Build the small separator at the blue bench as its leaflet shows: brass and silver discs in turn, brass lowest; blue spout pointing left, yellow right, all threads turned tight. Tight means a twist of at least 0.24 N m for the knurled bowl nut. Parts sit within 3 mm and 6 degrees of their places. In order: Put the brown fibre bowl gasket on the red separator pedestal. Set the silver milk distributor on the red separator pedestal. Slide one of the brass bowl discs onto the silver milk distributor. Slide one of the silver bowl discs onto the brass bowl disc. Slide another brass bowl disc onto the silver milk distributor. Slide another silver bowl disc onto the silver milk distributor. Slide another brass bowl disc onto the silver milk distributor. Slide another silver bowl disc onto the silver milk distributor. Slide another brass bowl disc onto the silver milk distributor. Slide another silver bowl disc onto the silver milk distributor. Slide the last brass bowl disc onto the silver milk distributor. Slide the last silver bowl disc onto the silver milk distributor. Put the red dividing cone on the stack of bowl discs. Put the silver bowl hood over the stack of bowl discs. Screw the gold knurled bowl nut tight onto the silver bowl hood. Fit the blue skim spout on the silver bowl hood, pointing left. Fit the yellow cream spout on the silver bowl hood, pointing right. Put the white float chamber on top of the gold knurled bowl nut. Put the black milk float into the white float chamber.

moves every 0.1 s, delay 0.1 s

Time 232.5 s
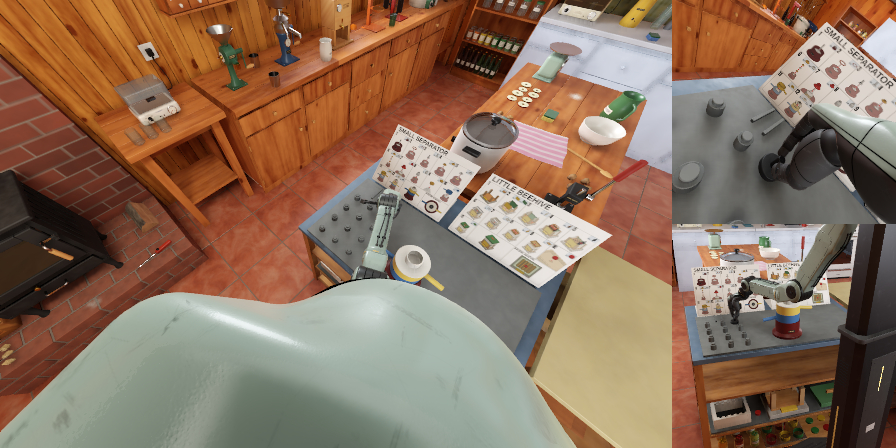C557 R559719410503600507542493591003t520540649i521571650m508552589r486548580e524650296

Rt500503499i501496498r500500499
Rt500507498i501492497m500500497r500500497
R500498499t501511497i502490497m500500496r500500496
R500488499i501491497
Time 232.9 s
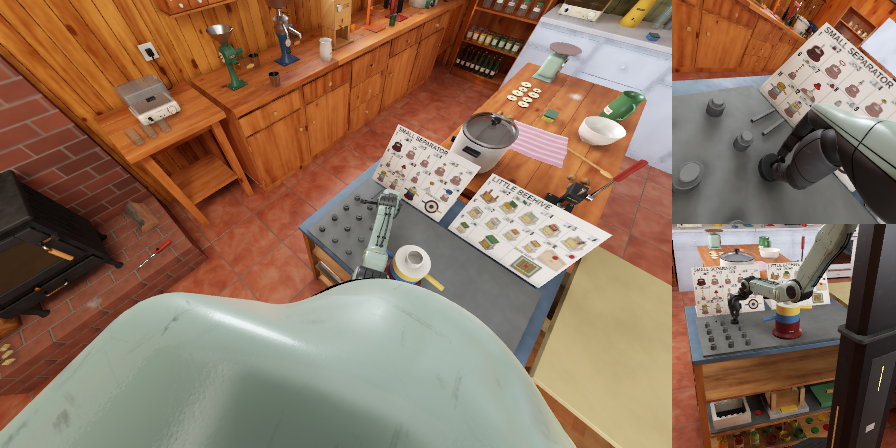C557 R559719410503600507542493591001t519540649i522569650m508552588r486548578e524650296

R500477500m500500496r500500497
R500465498m500500496r500500497
R500457494r500500497
R501453489500501500500m500500496r500501497
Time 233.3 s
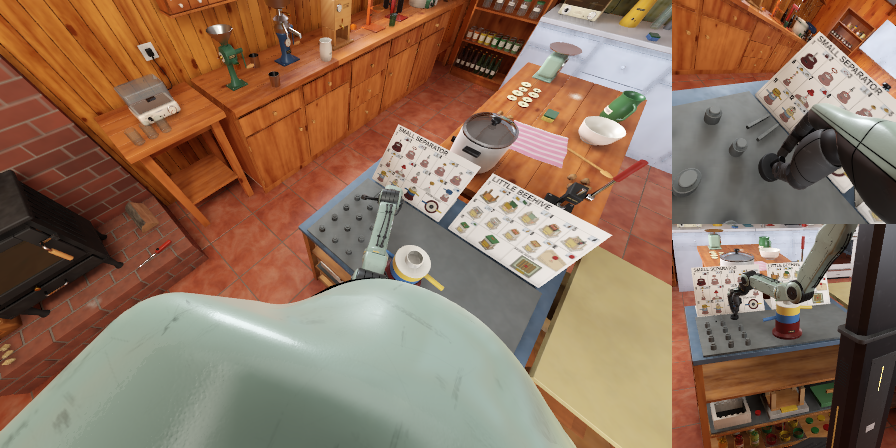C557 R559707409503600507542492591001t519541648i522569650m508553583r486549574e523652293

R502454484m500500496r500501497
R504456478499502500500
R505459472m500500497r500501497
R505463466499502501500
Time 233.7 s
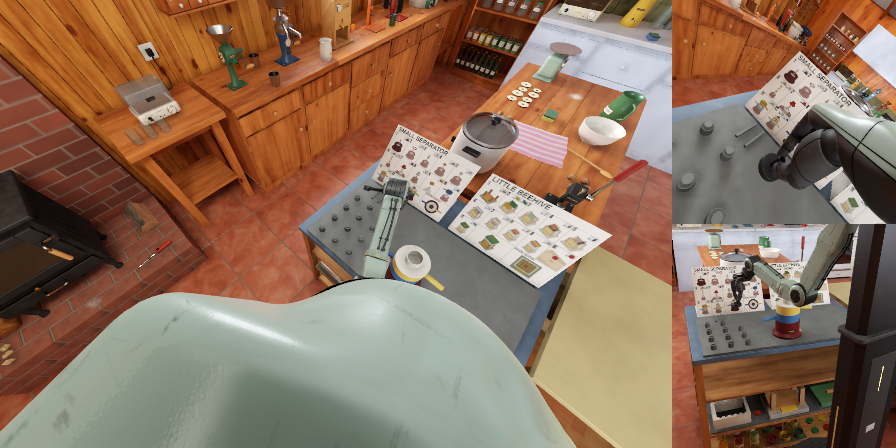C557 R560687401504600507544492590001t519541648i522569650m508553579r486550571e523654288

R505469461499503501500m500501497r500501498
R506473458499504500500
R507477456499504500500r500501499
R507482454499503501500
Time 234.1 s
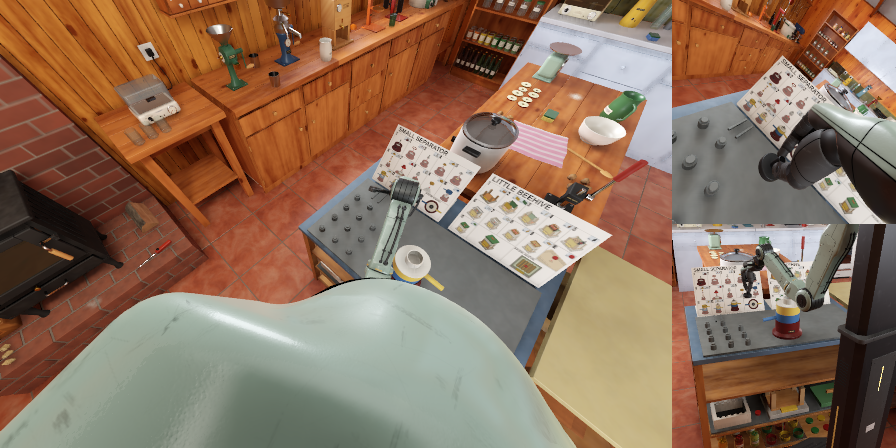C557 R562675386504600508547491588001t519541648i522569650m508554576r486551568e522657281

R507486452498503501500
R507489450498504500500
R507491450499504500500
R507493450499504500500
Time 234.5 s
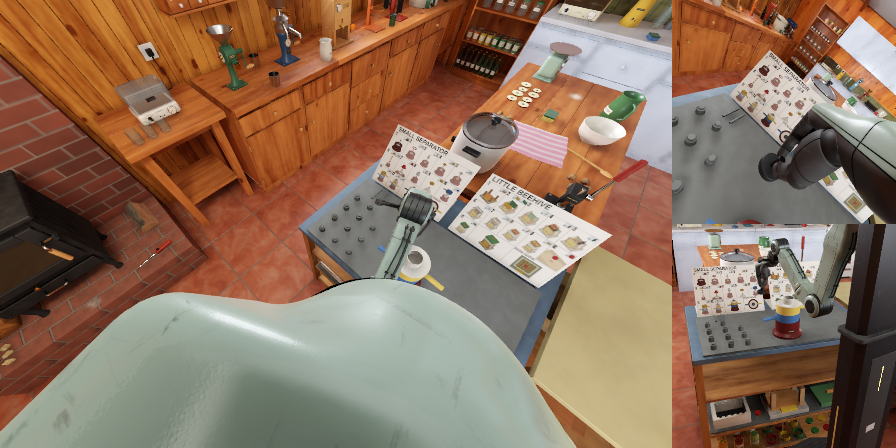C557 R566667363504600507552492585001t519541648i522569650m508554576r486551568e519662266

R507495450499504500500
R507498452499504500500
R507499455498503501500
R505500463498503501500
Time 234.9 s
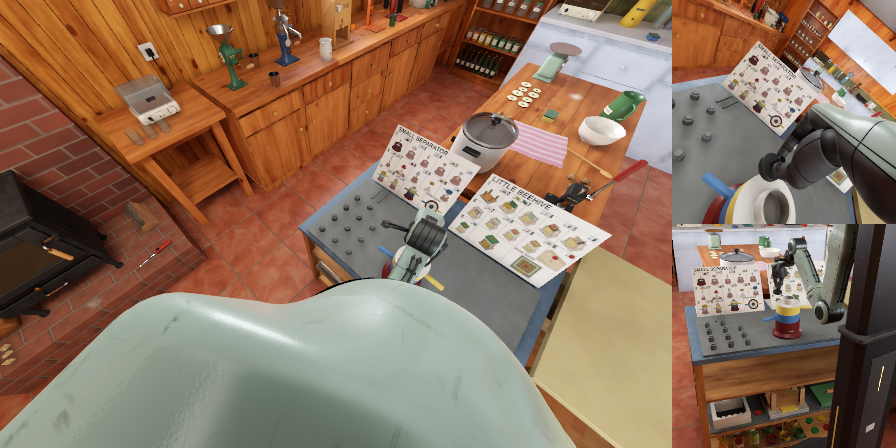C557 R569665341504600507557492581001t519541648i522569650m508554576r486551568e513663254

R504500472499503500500
R503500484
hold
R500501500
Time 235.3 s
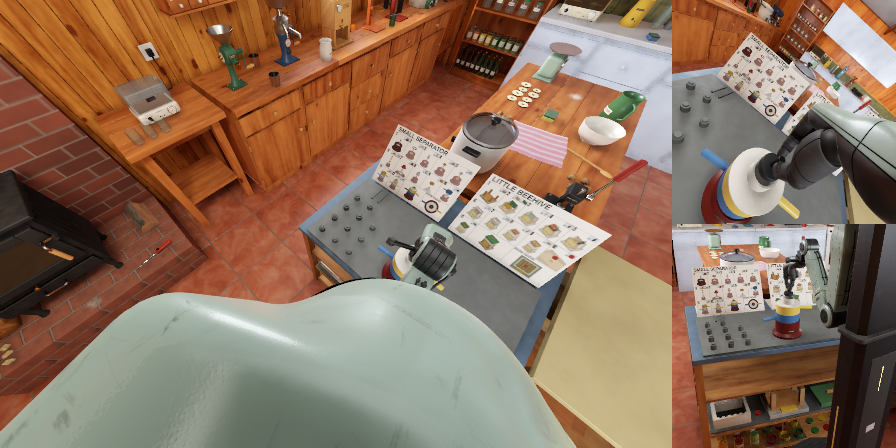C557 R571665331504600507560492580001t519541648i522569650m508554576r486551568e510664250

hold
hold
Rt502510497
R500504500
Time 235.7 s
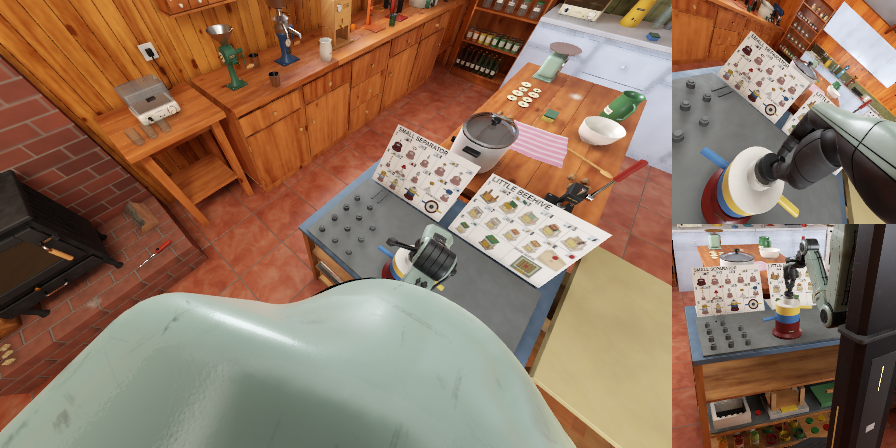C557 R571665331504600506560493580001t520541648i522569650m508554576r486551568e510664249

R501511500
R501515500
R501517500
R500517500
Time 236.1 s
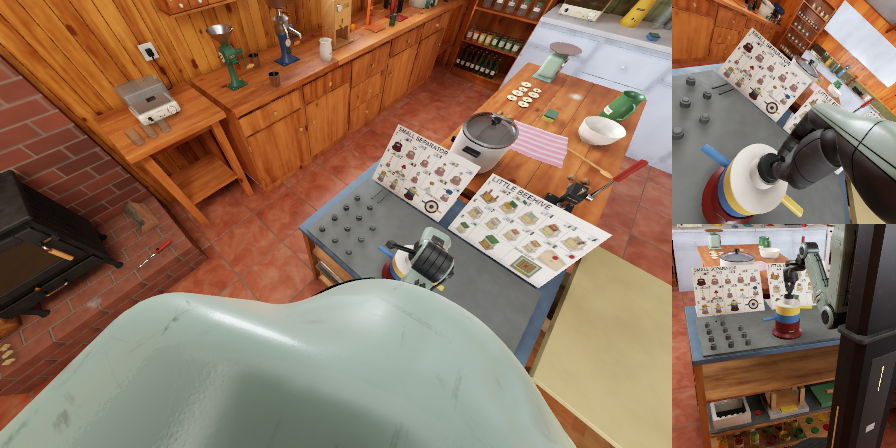C557 R571671331504600506560493580001t520541648i522569650m508554576r486551568e508664246

R500514500
R500509500
hold
R500501500
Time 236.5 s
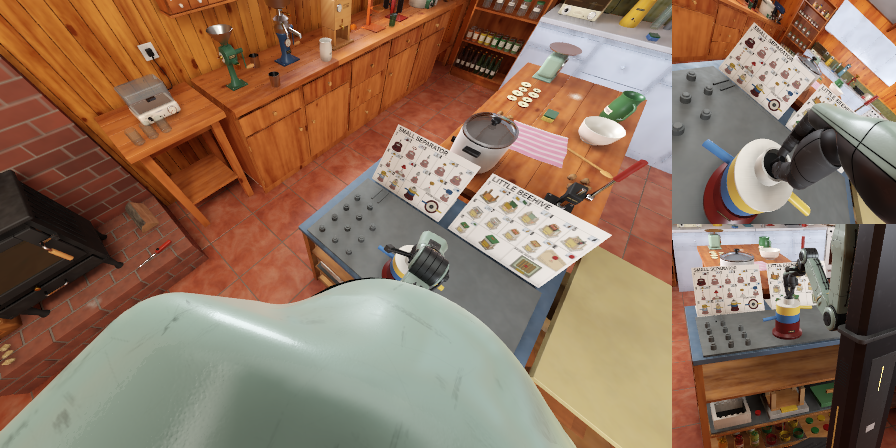C557 R571675331504600506560493580001t520541648i522569650m508554576r486551568e506664245

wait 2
Rt501505499i501496499
Rt500501500i500499500
Rt500499500i500501500
hold
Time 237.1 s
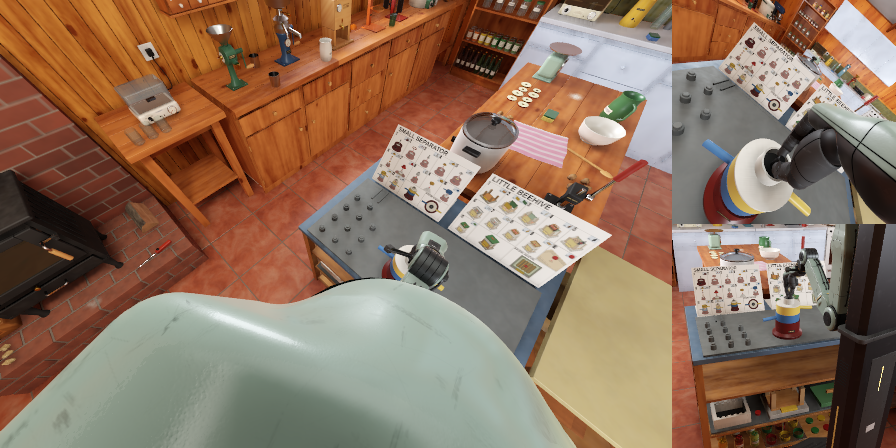C557 R571675331504600506560493580002t520540649i522570650m508554576r486551568e506664244

Rt500499500i500501500
Rt500499500i500501500
Rt500498500i499502500
hold
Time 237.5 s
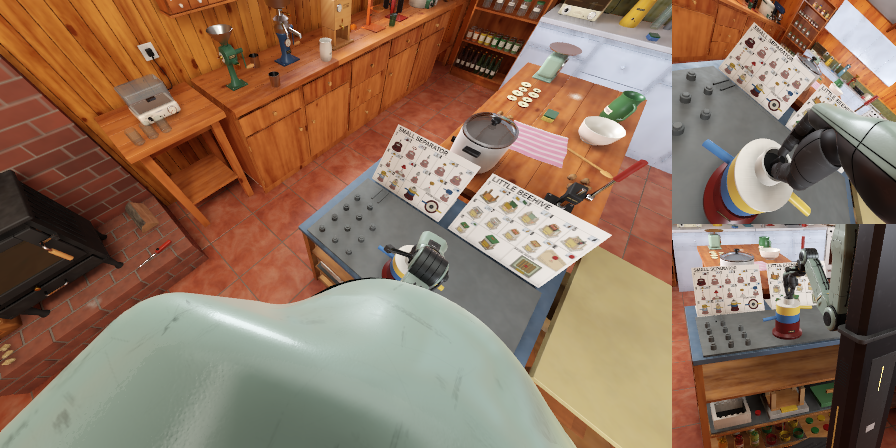C557 R571675331504600506560493580004t520539649i522571650m508554576r486551568e506664244

Ri499503500m500500502r500499502
Rr500498506
R500496500i500502500m500499508r500499506
R500491500m500499505r500499507
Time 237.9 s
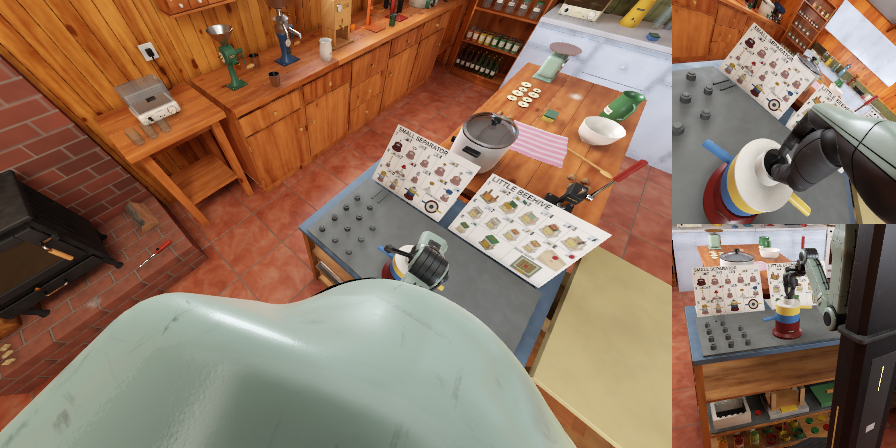C557 R571675331504600506560493580007t520537648i521574650m508553578r486550573e506664245

R500491500m500499509r500499506
Rm500500506r500499505
Rm500500506
hold
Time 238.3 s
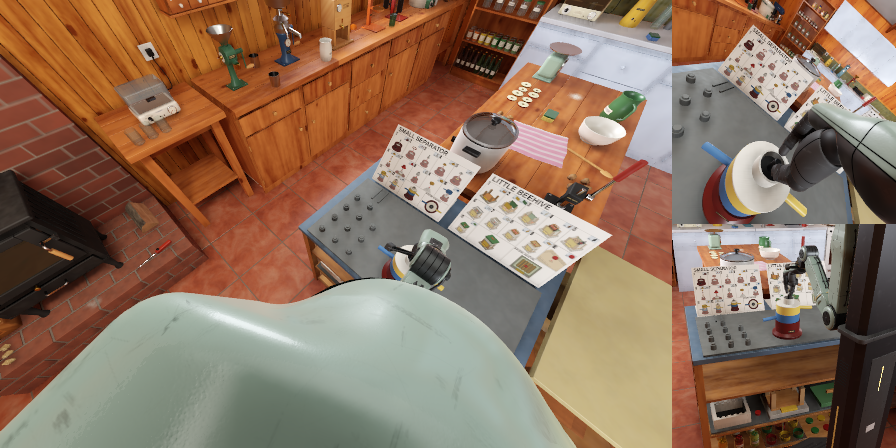C557 R571672331504600506560493580007t520537648i521575650m508552587r486549579e507664246

Rr500500501
R501494499t500496500i499504500m500500501
R503486498t500493500i499507500
R511482493t500490500i499510500
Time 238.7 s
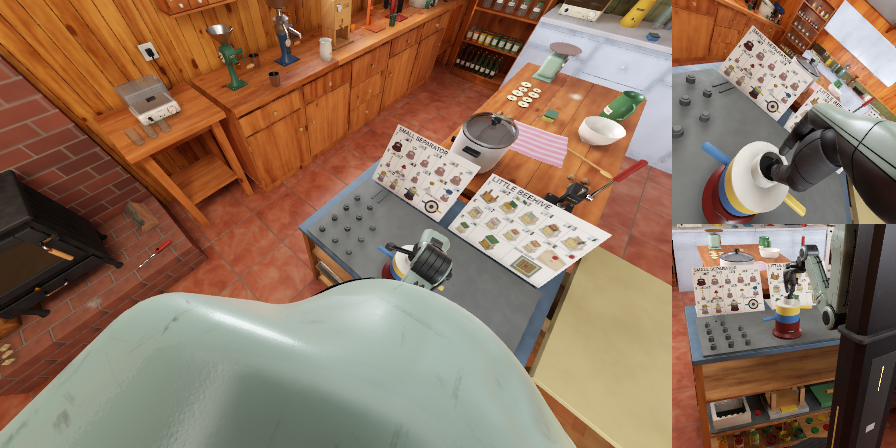C557 R572670331504600506560493580012t520534648i521578650m508552589r486549580e508664247

R525483485t500489500i499511500
R534485479t500488500i499512500
R537487477t500488500i499512500
R532490479t500488500i500511500
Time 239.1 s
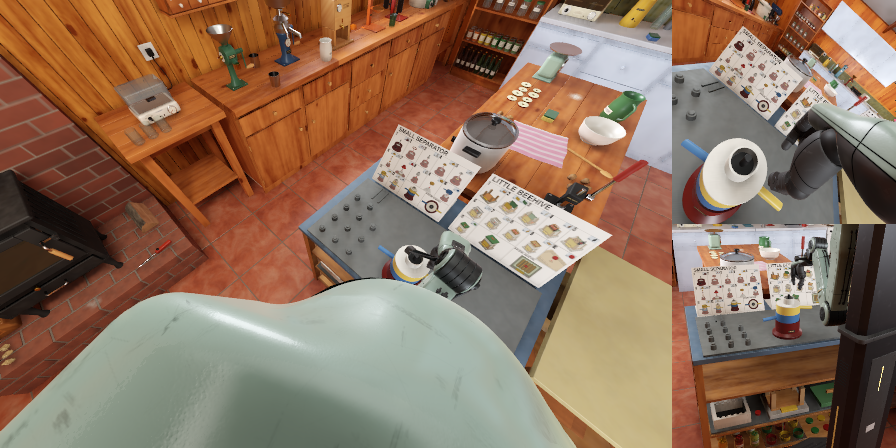C557 R583663324504600506560492580029t519523649i520590650m508552589r486549580e513663251

R525492484t500488500i500511500
R515495490t500492500
R506498496
hold
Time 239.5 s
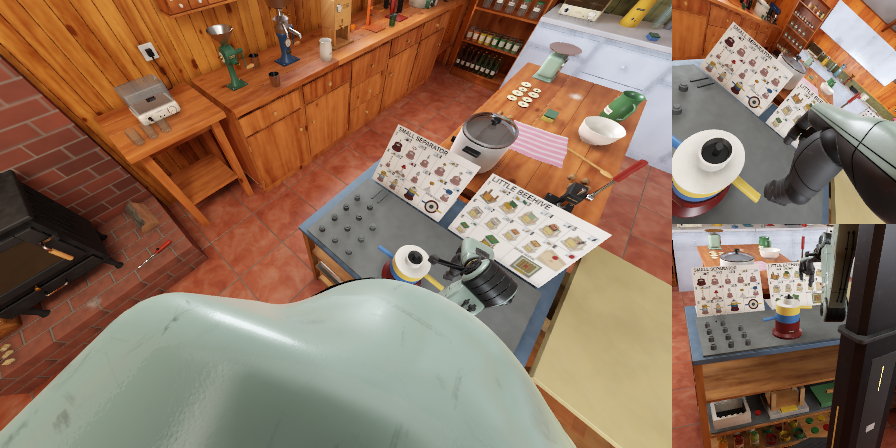C557 R592661318504600506559493580049t519510649i519603650m508552589r486549580e521663255

hold
hold
hold
hold
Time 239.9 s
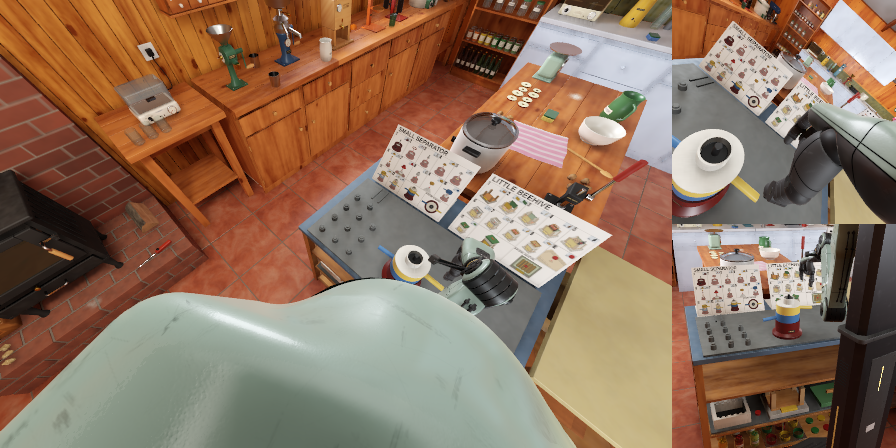C557 R592660318504600506560493580049t519509649i519603650m508552589r486549580e521663255

hold
hold
hold
hold
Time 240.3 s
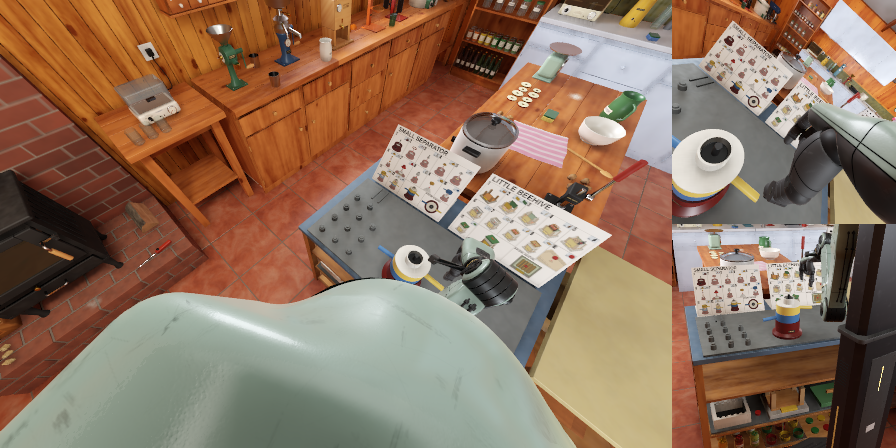C557 R592660318504600506560493580049t519509649i519603650m508552589r486549580e521663255

hold
hold
hold
hold
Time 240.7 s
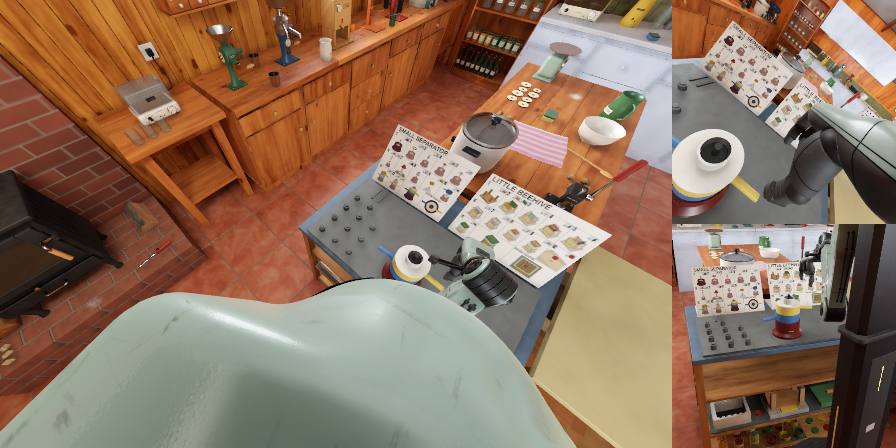C557 R592660318504600506560493580049t519509649i519603650m508552589r486549580e521663255

done
